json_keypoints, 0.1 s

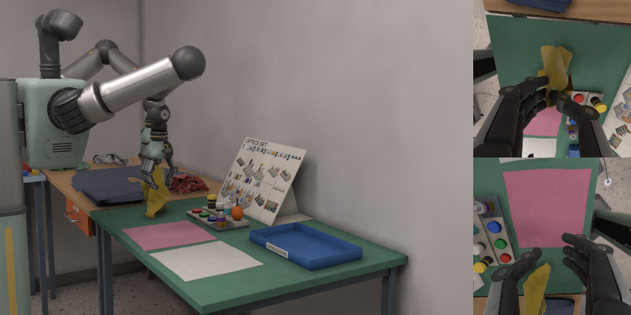R 367 -133 174, 1 0 -100, -100 -1 -1, 33, tips 0 -26 145, 23 24 147, 0 25 147, -23 24 147. L 440 103 190, 1 0 -100, 100 -1 1, 0, tips 0 4 142, 23 -14 147, 0 -13 148, -23 -14 146. Base. Camera -323 -1808 566, 50 85 -17, 86 -51 0
{"right": {"points": [366.0, -133.7, 293.8, 393.2, -132.9, 174.0, 340.1, -133.6, 173.7], "thumb": [0.0, -25.9, 145.1], "index": [23.0, 24.1, 146.9], "middle": [0.0, 24.9, 147.0], "ring": [-23.0, 24.2, 146.7]}, "left": {"points": [439.1, 102.5, 310.0, 449.8, 102.6, 190.0, 429.8, 102.8, 189.9], "thumb": [0.0, 3.7, 141.5], "index": [23.0, -14.2, 146.6], "middle": [0.0, -12.7, 148.5], "ring": [-23.0, -14.0, 146.4]}, "base": [0.0, 0.0, 0.000]}

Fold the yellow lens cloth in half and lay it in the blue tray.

{"right": {"points": [366.1, -133.6, 293.7, 393.8, -132.9, 173.9, 339.8, -133.6, 173.6], "thumb": [0.0, -26.0, 145.0], "index": [23.0, 23.4, 146.8], "middle": [0.0, 25.6, 147.0], "ring": [-23.0, 23.6, 146.6]}, "left": {"points": [439.1, 102.5, 310.0, 449.8, 102.7, 190.1, 429.8, 102.9, 189.9], "thumb": [0.0, -0.6, 139.4], "index": [23.0, -14.1, 146.4], "middle": [0.0, -3.5, 144.9], "ring": [-23.0, -14.2, 146.5]}}
